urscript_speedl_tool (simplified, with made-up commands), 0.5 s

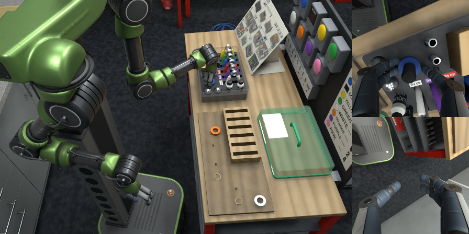R -195 1120 502, 34 94 -9, 91 -35 -24, 40, tips 0 -29 145, 12 28 146, -12 28 146. L 115 1161 1173, -3 100 -2, 38 3 92, 46, tips 0 31 145, 12 -31 147, -12 -31 146. Base. Camera 2077, -4 78 63, 100 6 0

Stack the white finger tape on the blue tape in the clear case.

right: speedl(in_tool([0.001, 0.000, 0.000, 0.00, 0.00, 0.00]), a=5)
right: rq_move(175)
right: set_thumb([0.000, 0.000, 0.000])
right: set_index([0.000, 0.000, 0.000])
right: set_middle([0.000, 0.000, 0.000])
left: speedl(in_tool([-0.063, -0.094, -0.146, -0.01, 0.01, 0.27]), a=5)
left: rq_move(154)
left: set_thumb([0.000, 0.003, 0.000])
left: set_index([0.000, -0.004, 0.000])
left: set_middle([0.000, -0.002, 0.000])
set_base([0.000, 0.000, 0.000])
